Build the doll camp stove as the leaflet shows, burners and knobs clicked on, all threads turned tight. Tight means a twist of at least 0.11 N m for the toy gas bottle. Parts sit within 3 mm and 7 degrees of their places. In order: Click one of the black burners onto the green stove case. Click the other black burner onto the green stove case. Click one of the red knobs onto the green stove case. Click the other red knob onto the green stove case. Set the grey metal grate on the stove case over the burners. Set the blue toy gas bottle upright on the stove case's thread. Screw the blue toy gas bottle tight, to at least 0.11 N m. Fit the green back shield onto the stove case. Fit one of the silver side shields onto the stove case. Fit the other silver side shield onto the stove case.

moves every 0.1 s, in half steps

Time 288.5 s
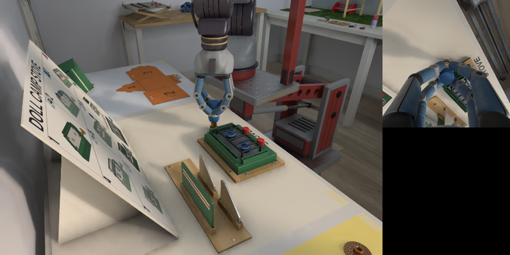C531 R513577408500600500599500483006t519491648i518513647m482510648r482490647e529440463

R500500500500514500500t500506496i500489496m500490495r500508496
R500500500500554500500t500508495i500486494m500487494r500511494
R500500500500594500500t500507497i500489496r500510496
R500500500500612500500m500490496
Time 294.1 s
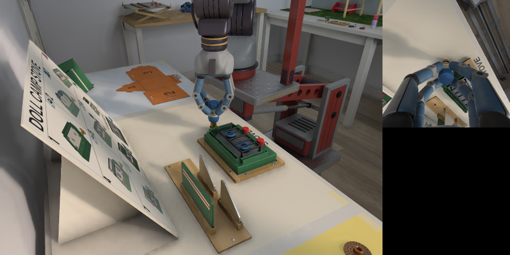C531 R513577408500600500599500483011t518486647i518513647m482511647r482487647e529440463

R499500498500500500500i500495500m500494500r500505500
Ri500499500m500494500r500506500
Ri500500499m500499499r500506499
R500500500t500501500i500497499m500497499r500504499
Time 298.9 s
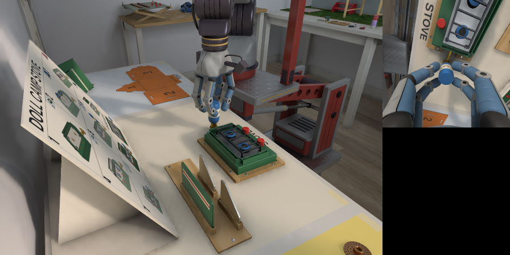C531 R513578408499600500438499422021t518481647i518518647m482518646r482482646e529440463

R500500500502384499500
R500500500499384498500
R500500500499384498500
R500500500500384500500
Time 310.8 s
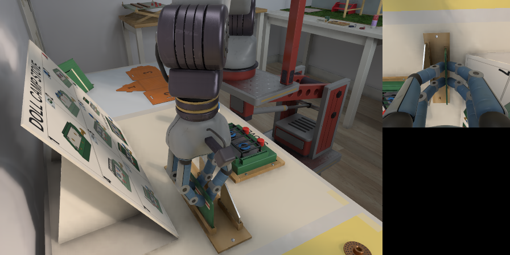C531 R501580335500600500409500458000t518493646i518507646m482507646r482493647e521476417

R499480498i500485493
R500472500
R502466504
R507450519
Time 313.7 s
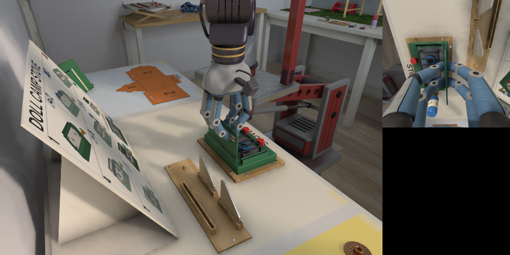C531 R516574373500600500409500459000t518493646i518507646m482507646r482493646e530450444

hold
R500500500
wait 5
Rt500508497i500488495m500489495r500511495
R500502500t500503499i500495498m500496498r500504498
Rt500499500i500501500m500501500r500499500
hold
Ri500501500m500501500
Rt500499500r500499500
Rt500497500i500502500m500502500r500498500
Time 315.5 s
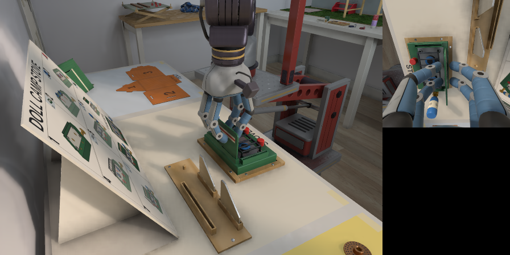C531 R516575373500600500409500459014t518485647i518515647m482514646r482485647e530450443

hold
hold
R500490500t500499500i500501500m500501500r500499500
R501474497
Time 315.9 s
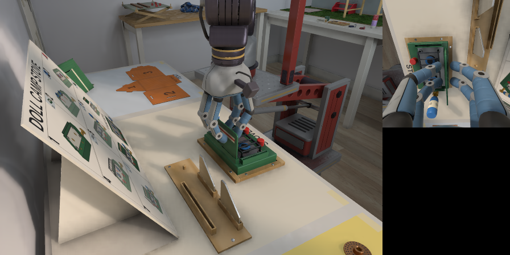C531 R516574373500600500409500459015t518485647i518515647m482515647r482485647e530450444

R500450491
R499436476
R497448441
R494470409501498502500
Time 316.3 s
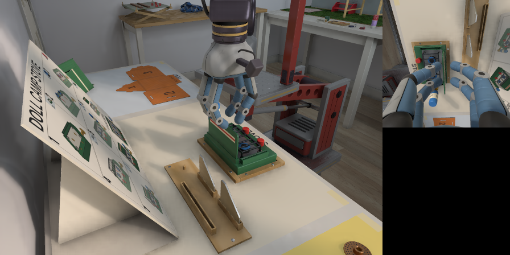C531 R516563368500600500409500458016t518484647i518516647m482516647r482484647e530449445

R493490391
R492500389498498501500
R492522394
R493538404
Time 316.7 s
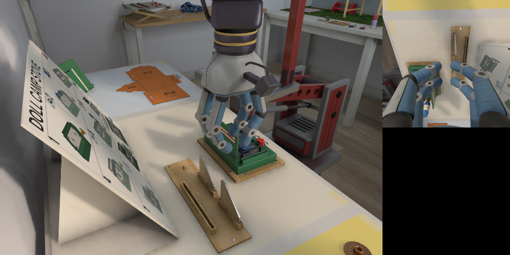C531 R515563345499600500410499457016t518484647i518516647m482516647r482484647e529460430

R495548429
R497544454
R498528479
hold
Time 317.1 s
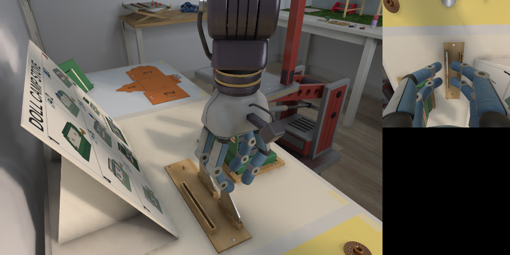C531 R514571334499600500410500457016t518484647i518516647m482516647r482484647e528471420

hold
R500498500500498500500
R500500500
hold
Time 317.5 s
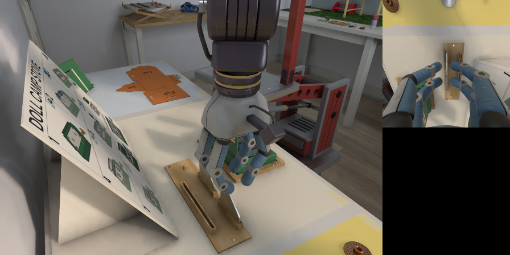C531 R514571334499600500410499456016t518484647i518516647m482516647r482484647e528471419

hold
R498518501
R497538499500502500500t500502500i500497500m500498500r500502500
R497544499t500505500i500494500m500495500r500505500
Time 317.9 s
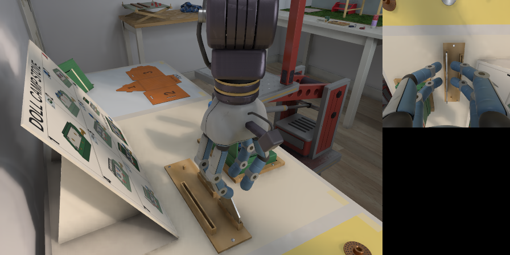C531 R513575334499600500410499457015t518485647i518516647m482516647r482484647e528472418

R498536501r500505500
R498520501t500505500i500494500m500495500r500505500
Rt500505500i500494500m500495500r500505500
Rt500505500i500494500m500495500r500505500
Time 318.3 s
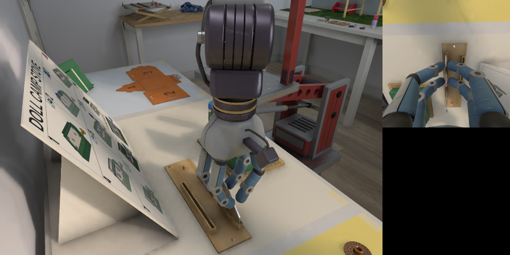C531 R513580334499600500410499457002t518491647i518509647m482510647r482490647e527474417

Rt500505500m500495500r500505500
Rt500501499i500497498m500497499r500503499
Rt500504497i500492495m500493496r500507496
Rt500502498i500494497m500495497r500505497
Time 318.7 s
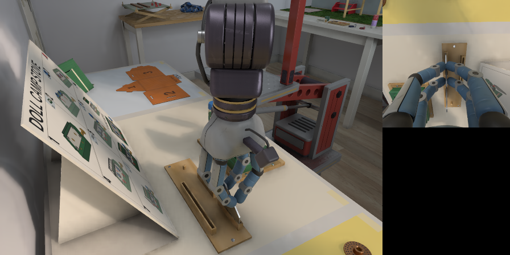C531 R513580334499600500410499457000t518493647i518507647m482508647r482492647e527474417

hold
hold
R500492500
R500482500
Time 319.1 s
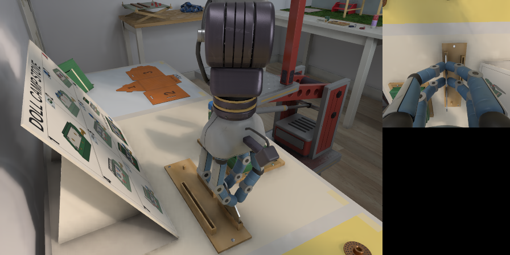C531 R513579334499600500410499457000t518493646i518506646m482508646r482492646e527474417

R500470500
R501466502499496498500
R510456515499470498500
R518448531500438500500
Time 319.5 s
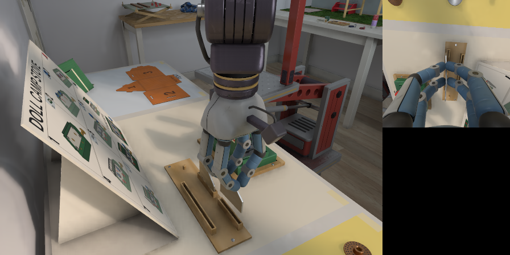C531 R514571336500600499417500445000t518493646i518506646m482508646r482492646e528470420

R527442549500414500500i500496498
R532452562502402499500
R540468574502398499500
R544486581502398499500t500502499
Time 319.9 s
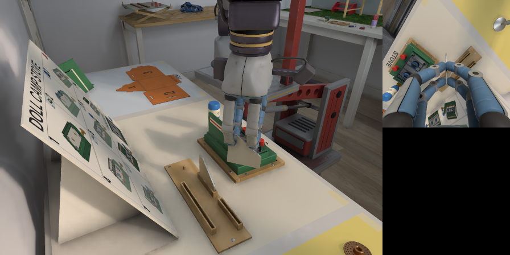C531 R520563348500600499463499407000t518493646i518506646m482508646r482492646e532458432

R545500583500398500500
R542512577500400500500
R532528558502418499500
R520538535502442499500
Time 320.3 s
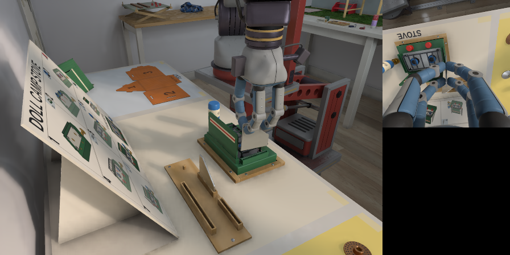C531 R529566364500600499535499406000t518493646i518506646m482508646r482492646e536450442

R508528516502470499500
R504510507i500497498
hold
hold
R499500498
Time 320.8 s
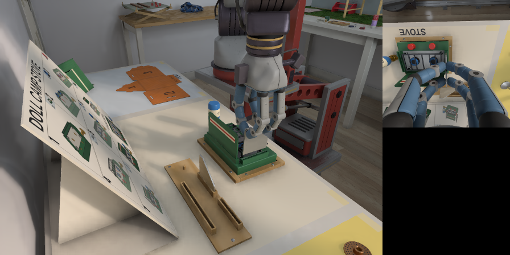C531 R530568365500600500543500410000t518493646i518506646m482508646r482492646e536450442

R502502499
R503504501500502500500
R504506503
R503506501
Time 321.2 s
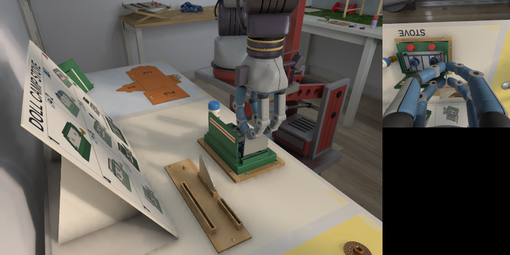C531 R531569365500600500542500409000t518493646i518506646m482508646r482492646e536451441

R502506499i500496499
R500508500
R500510500
R500512500
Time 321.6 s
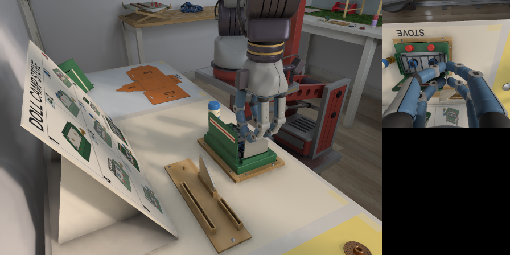C531 R531571365500600500542500409000t518493646i518506646m482508646r482492646e536451440

R500512500
R498512501499500498500
R498512501
R498512501
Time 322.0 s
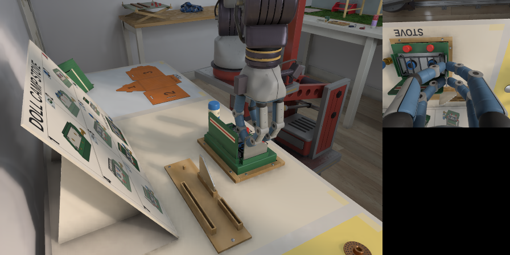C531 R530573365501600499542499409000t518493646i518506646m482508646r482492646e536452439

R500510500
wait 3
R500502500t500501499i500497498m500497498r500504498
Rt500498500i500502500m500501500r500500499
R500504500t500494500i500508500m500505500r500495500
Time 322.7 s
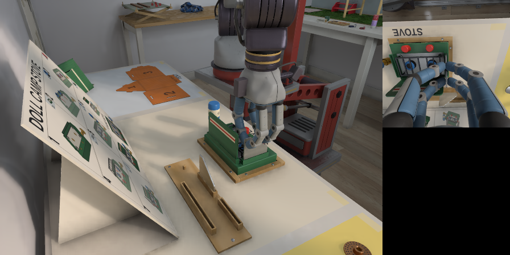C531 R530575365501600499542499409000t518492646i518506646m482508646r482492646e536452439

Rt500493501i500510501m500507501r500493501
Ri500507501r500493501
hold
Ri500501500r500498500
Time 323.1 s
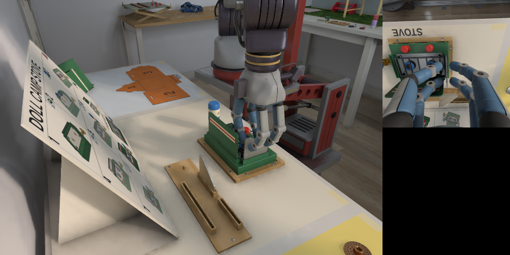C531 R530575365501600499542499409013t518485647i518514647m482514647r482485647e536453438

hold
hold
hold
hold
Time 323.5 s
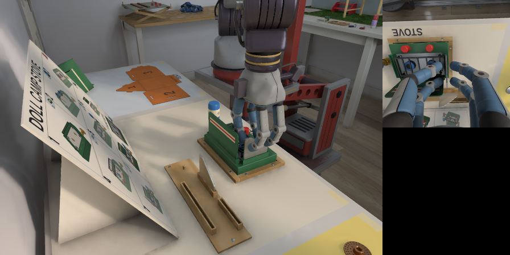C531 R530575365501600499542499409014t518485647i518515647m482515647r482485646e536453439

hold
hold
hold
hold
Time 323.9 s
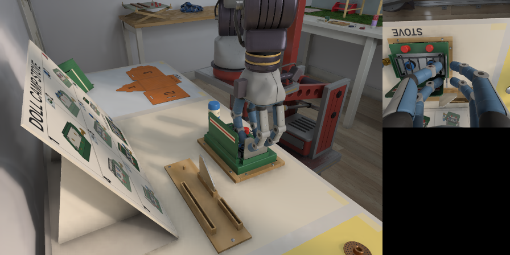C531 R530575365501600499542499409014t518485647i518515647m482515647r482485646e536453439

R500488500t500499500i500501500m500501500r500499500
R500472500
R496444497500506500500
R488426495502520499500
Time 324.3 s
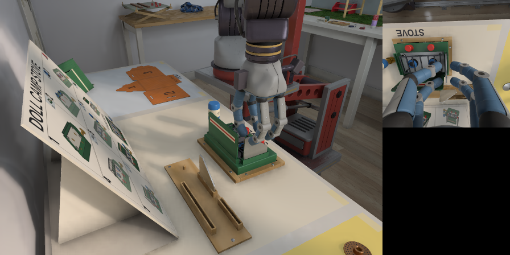C531 R530569365501600499540499409015t518484647i518516647m482516647r482484647e536451441

R470434486502552499500
R452458477500584500500
R442480471501600502500
R441492472501604502500
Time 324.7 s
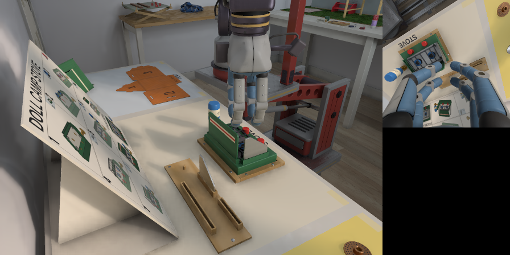C531 R523559362501600499499499400016t518484647i518516647m482516647r482484647e533450443

R441502472501604502500
R442506474501604502500
R443522473500600500500
R449542475500592500500
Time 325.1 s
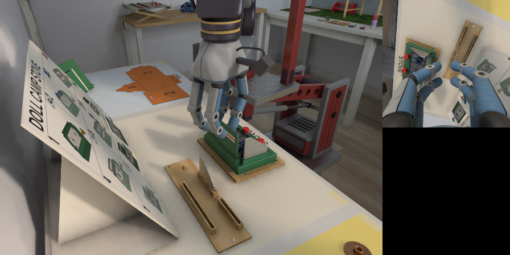C531 R509561355501600500425500434016t518484647i518516647m482516647r482484647e527454437

R468556485501560502500
R486560494499526503500
R497538499
R500516500
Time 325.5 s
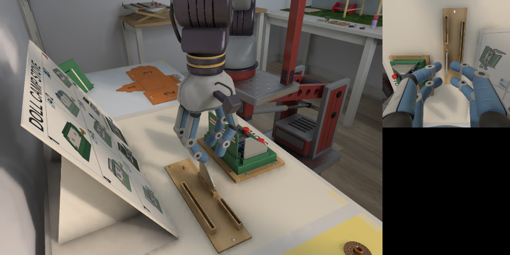C531 R505571353500600500410500457016t518484647i518516647m482516647r482484647e524460432

hold
hold
R500518500
R498536501t500502500i500498500m500498500r500502500
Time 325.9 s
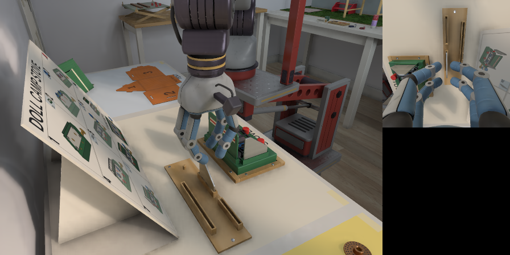C531 R505573353500600499410499457016t518484647i518516647m482516647r482484647e524460431

R497544499t500506500i500495500m500495500r500505500
R499534498500502500500i500495500m500495500
R500520500t500506500i500495500m500494500r500505500
Rt500506500i500495500m500494500r500505500
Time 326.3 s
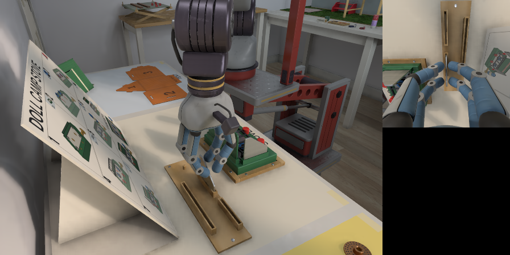C531 R505580353500600500410500457005t518490647i518511647m482511647r482488647e523463428

Rt500506500i500495500m500494500r500505500
Ri500494500m500495500r500505500
Rt500502499i500498499m500497499r500502499
Rt500504498i500494497m500494497r500505497
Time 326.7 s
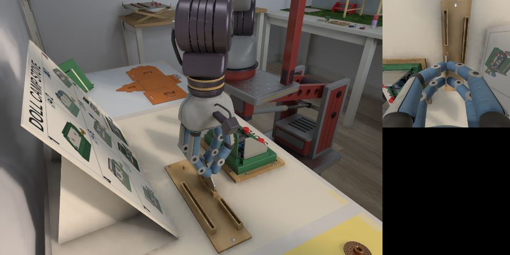C531 R505580353500600500410500457000t518494647i518508648m482508648r482491647e523463428

Rr500505497
hold
Ri500495498
R500492500
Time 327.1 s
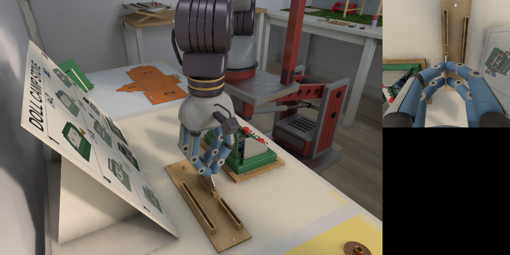C531 R505580353500600500410500457000t518495647i518507647m482507647r482491646e523463428

R500482500
R499472498
R499462498
R500440500
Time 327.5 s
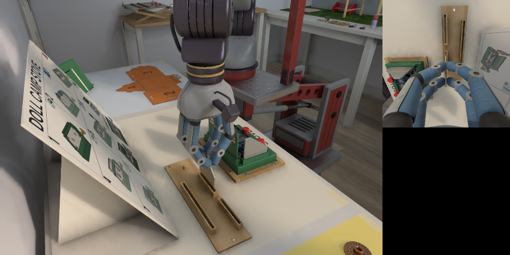C531 R505573353500600500410500457000t518495647i518507647m482507647r482491646e524461430

R500416500t500503498i500496498
R500394500
R500380500
R501374502502498499500
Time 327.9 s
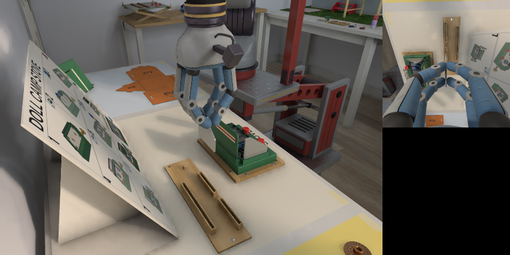C531 R505550353500600499410500457000t518495646i518507646m482507647r482491646e525454438

R502380508502488499500t500502499
R509404538500458500500
R519434571500426500500
R525466593502406499500
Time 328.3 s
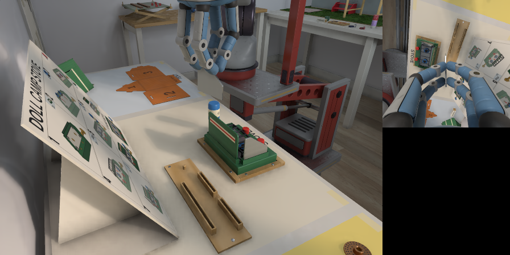C531 R507532363500600499431499427000t518494646i518507646m482507647r482491646e528446450

R525490597502396499500
R524500600502394499500
R524502600502394499500
R526512599502394499500
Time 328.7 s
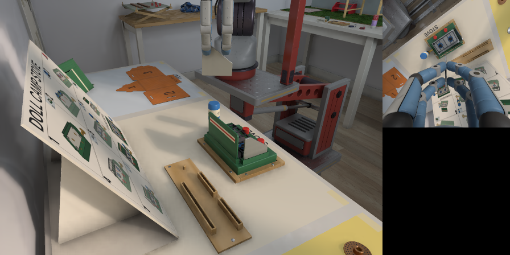C531 R512532384500600500500500400000t518494646i518507646m482507647r482491646e533438468

R525530593501402497500
R518568565501430497500
R508602534502464499500
R504622512500486500500
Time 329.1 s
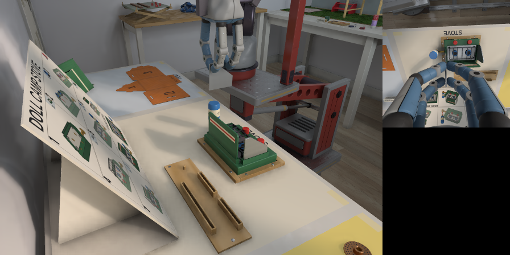C531 R515548396500600500542500409000t518494646i518507646m482507647r482491646e534436475

R502620504500496500500
R501602502
R500576500
R500540500i500497498
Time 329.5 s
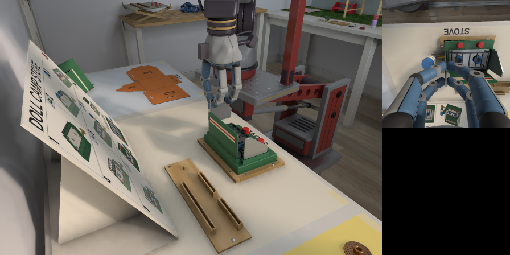C531 R516568396500600500543500409000t518494646i518507646m482507647r482491646e532440463

hold
hold
R500500500
hold
R503502501
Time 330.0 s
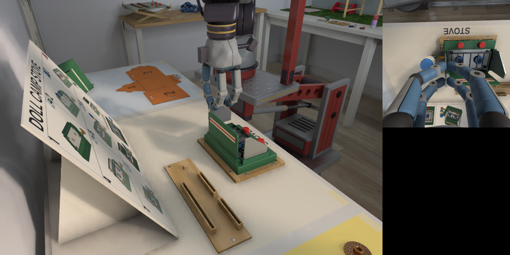C531 R516568396500600500542500409000t518495646i518508646m482507647r482491646e531440462

R506504499
R506504499
R502506499
R500508500
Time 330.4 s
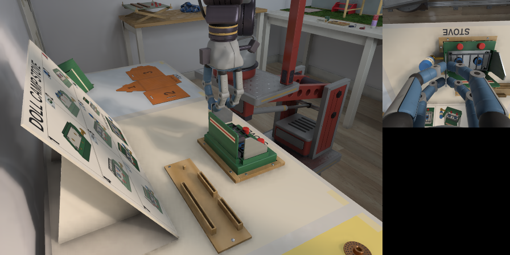C531 R516570396500600500542500409000t518495646i518508646m482507647r482491646e531440461

R500510500i500496499
R501510502
R500510500
R500510500501500497500
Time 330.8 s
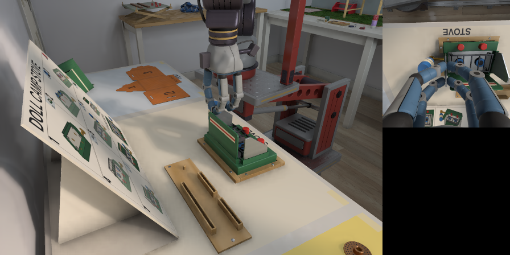C531 R516572396500600500542500409000t518495646i518508646m482507647r482491646e531441460

R497512499
R497512499501500497500
R497512499
R498508501
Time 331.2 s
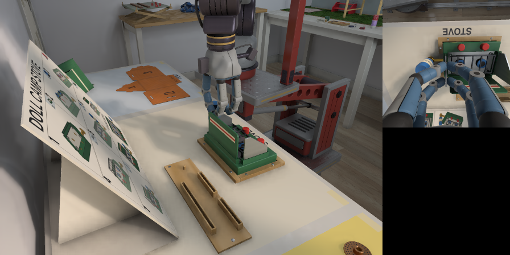C531 R516574396502600501542500409000t518495646i518508646m482507647r482491646e530442458

R500504500
hold
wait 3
R500502500t500501499i500497499m500496498r500504499
Rt500496500i500502500m500501499r500500499
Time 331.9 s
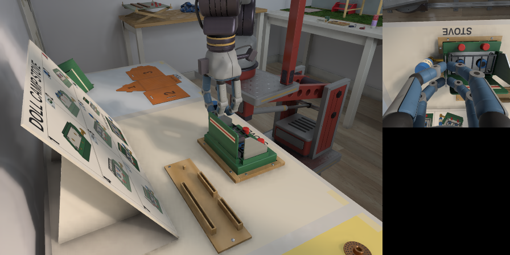C531 R516574396502600501542500409000t518494646i518508646m482507647r482491646e530442457

Rt500491500i500507500m500506500r500495500
Rt500491500i500508500m500508500r500494500
R500502500m500508500r500494500
Rm500504500
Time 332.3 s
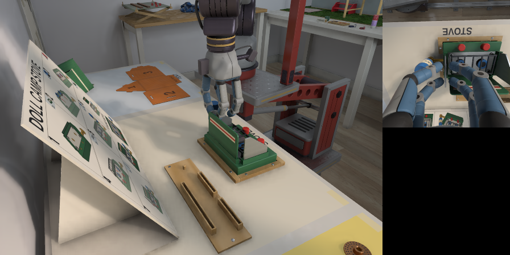C531 R516575396502600501542500409013t518485646i518514646m482514646r482486646e530442457

Rr500499500
hold
hold
R500490500
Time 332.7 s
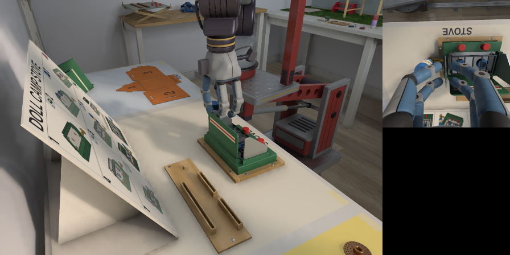C531 R516575396502600501542500409015t518484646i518515646m482515646r482485646e530442457

R500480500
R500472500
R500468500t500498500i500502500m500503500r500497500
R506454504t500494500i500506500m500506500r500493500
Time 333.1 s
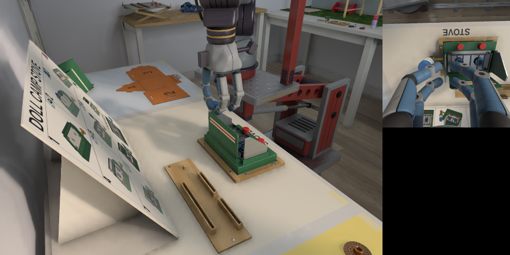C531 R516569396502600501542500409016t518484646i518516646m482515646r482485646e531441461

R512444505t500491500i500509500m500509500r500490500
R515432508499500503500t500489500i500511500m500511500r500489500
R517428507t500489500i500512500m500512500r500488500
R517436507t500489500i500512500m500512500r500488500
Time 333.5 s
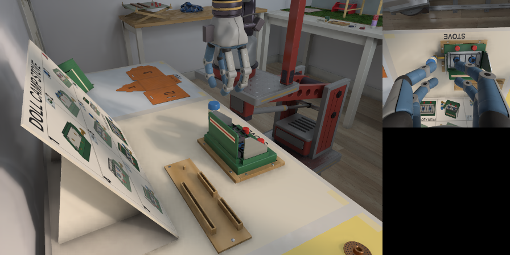C531 R519558397501600500542500409035t518474646i518525646m482525646r482475646e534437471

R511454503501500502500t500490500i500511500m500511500r500489500
R505474502m500508500
hold
hold
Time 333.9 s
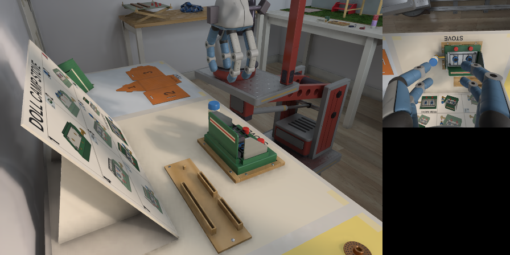C531 R521549398500600500542500409058t518463646i518537646m482537646r482463646e535436476

hold
hold
hold
hold
